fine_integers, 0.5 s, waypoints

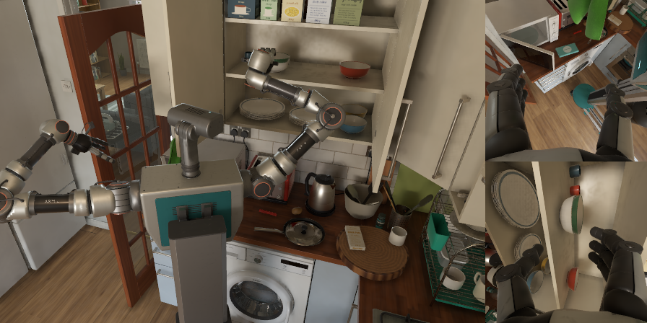R 469 -389 1813, 87 -39 -31, 28 -13 95, 74, tips 0 -47 145, 23 45 147, 0 45 147, -23 45 147. L 371 342 1484, 24 -70 -67, -93 -37 6, 126, tips 0 76 145, 23 -74 147, 0 -74 147, -23 -74 147. Base. Camera -1008 41 2225, 84 -18 -51, -20 -98 1
46948,-38932,181322,16480,10654,7727,7423,0,-4654,14513,2303,4538,14707,0,4539,14691,-2303,4532,14702,37141,34214,148370,20780,-13659,8731,12610,0,7570,14488,2303,-7406,14655,0,-7406,14655,-2303,-7406,14655,0,0,0

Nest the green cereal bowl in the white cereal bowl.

done
